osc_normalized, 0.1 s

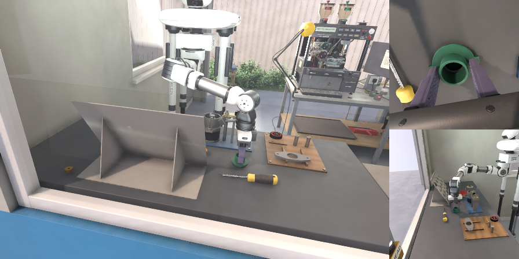R 760 323 36, 0 0 -100, -100 -8 0, 45. Base. Camera 1575 303 517, -89 -18 -43, -22 97 4

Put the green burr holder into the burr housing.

[0.000, 0.000, 0.000, 0.000, 0.000, 0.000, 0.60, 0.000, 0.000, 0.000]
